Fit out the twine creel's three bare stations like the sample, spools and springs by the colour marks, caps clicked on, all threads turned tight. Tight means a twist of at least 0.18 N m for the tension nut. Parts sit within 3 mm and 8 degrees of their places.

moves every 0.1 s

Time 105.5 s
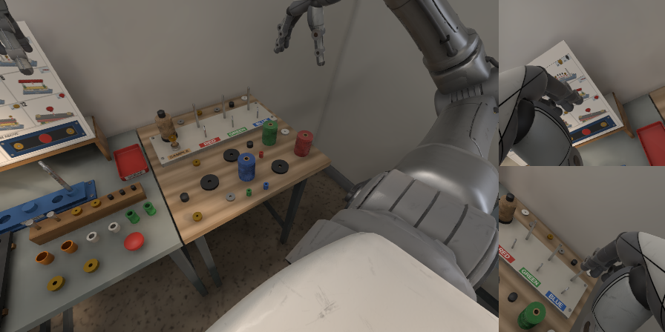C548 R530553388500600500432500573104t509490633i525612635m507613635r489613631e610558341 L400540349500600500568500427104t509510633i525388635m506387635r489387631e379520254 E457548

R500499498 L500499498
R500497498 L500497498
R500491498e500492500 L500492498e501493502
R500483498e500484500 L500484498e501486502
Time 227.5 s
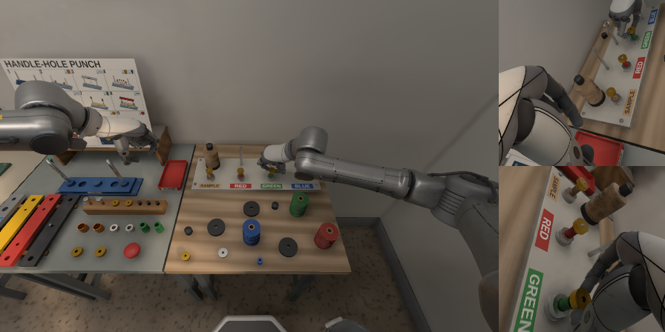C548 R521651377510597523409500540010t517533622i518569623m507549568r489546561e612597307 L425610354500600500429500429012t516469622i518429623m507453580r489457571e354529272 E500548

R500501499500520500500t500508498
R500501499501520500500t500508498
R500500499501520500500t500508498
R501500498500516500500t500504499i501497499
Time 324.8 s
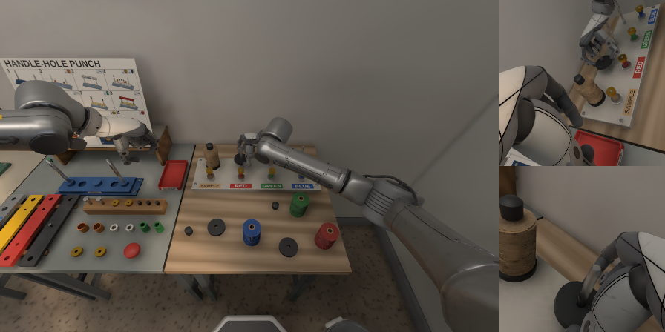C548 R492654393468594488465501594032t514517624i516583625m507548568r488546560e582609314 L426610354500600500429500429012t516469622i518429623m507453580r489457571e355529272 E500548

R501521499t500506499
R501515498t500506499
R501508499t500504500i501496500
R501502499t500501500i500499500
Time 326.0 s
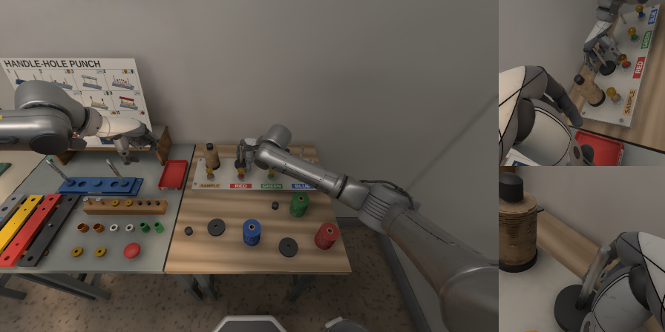C548 R492658393468594488465500594040t513513629i516590631m507547573r489545565e581612313 L426610354500600500429500429012t516469622i518429623m507453580r489457571e355529272 E500548

R501494499i500501500m500500506r501499506 L506499499t499504500i499497500
R501485499m500500506 L515500499500501500500t499507500i499493500
R501473499t501503496i500497497m500499505r500499503 L528502499499501500500t499510500i499491500
R501462499t501504495i500495495 L541503498499502500500t498511502i499490502
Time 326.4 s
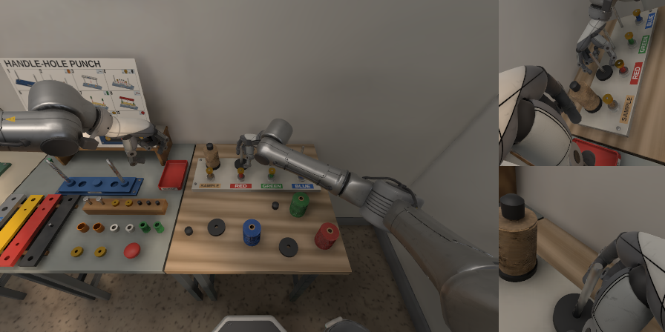C548 R492651393468594488465500594037t513514628i516588630m507547580r490544571e582610314 L433611354500600499429500430024t515477622i517421623m507453580r489457571e356530276 E500548

R503457499t501504495i500495495m500500501 L550504497499502499500t497511506i499489506
R506459497500499499500t501503496i500496495 L554505495499502499500t498511507i500491507e518512538
R513462494500498499500i501496497 L556505493499502499500t498508505i500494505
R524464490501497498500t500502498i500497498e526479503 L557505491499502499500t499503502
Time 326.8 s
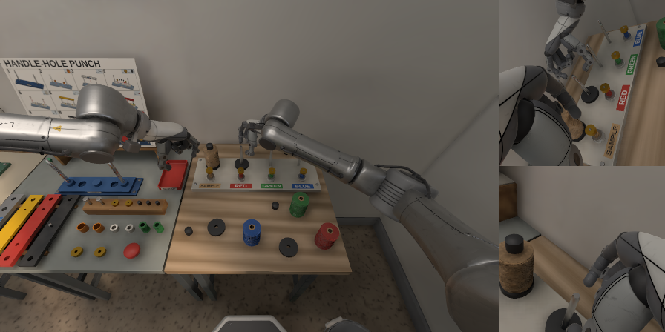C548 R496635391469594489464499593031t514518623i517582624m507547580r489544571e587604317 L455613352501600497426499432042t512489629i516410631m507453580r489457571e362535290 E500548

R534466485502496497500 L556506490499502498500
R540468482502494496500t500500502i500498499 L555506489500502498500
R543472481501494496500t500502502i501495499m500500498r500500498 L555506487500502499500
R545473481501494496500t500502499i500500501m499500500r500499500 L555506486499502499500
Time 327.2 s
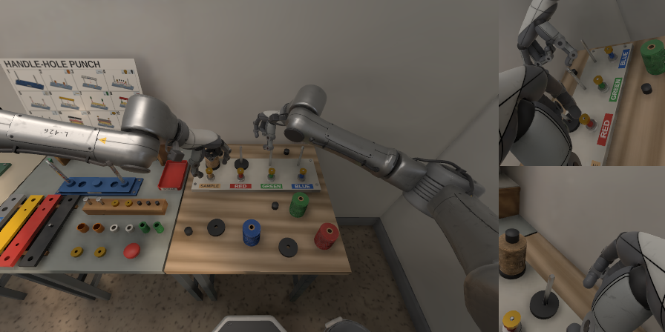C548 R511623385475596490458498591027t514519624i517578623m507547579r489544570e602596314 L477616348503600496425499434042t512489630i516409631m507453580r489457571e372544305 E500548

R546476481502494496500t500503499i500499500m500500499r499500500 L554507485499502498500e536521534
R547478480502493496500t500500499i499503501m500500501r500500501 L554508485499502498500e537519533
R547480479502493496500i500502500 L553508484499502499500
R548480479502493495500 L553508483499502499500
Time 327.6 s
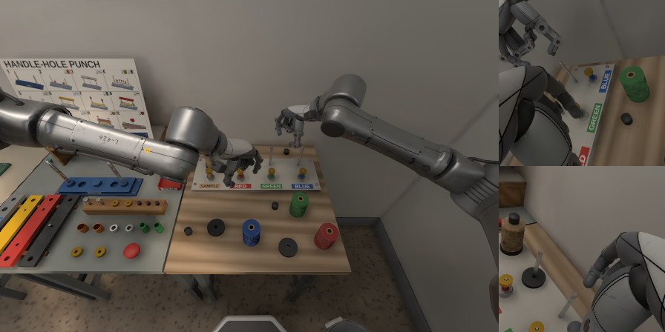C548 R530614377481598492450497586028t515520623i517581624m507547580r489543571e619588306 L499620342504600493423499436042t512489630i516409631m507453580r489457571e388552319 E500548

R548482479502494495500 L552509481499502499500
R548483479501494496500 L551509480500502498500
R548485479501493496500 L550509480500502498500e547520519
R548486479502493495500 L550510479499502498500
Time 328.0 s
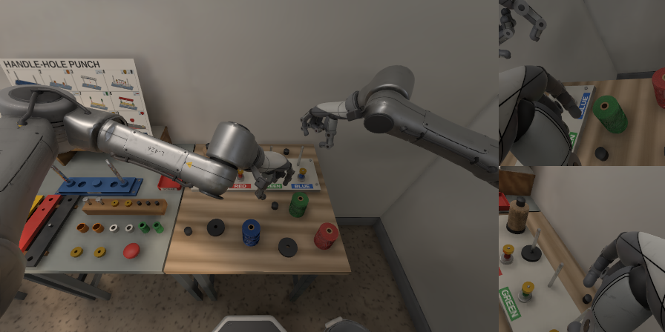C548 R550608369488599494442497581028t515520623i517581624m507547580r489543571e634578295 L520624334505600492421499439042t512489630i516409631m507453580r489457571e406561329 E500548

R548488479502493495500 L549511479499502499500
R549490479502494495500 L548513477499502499500
R549492479502494496500 L547514476500502498500
R549495478502493495500 L546516475500502498500e549524502
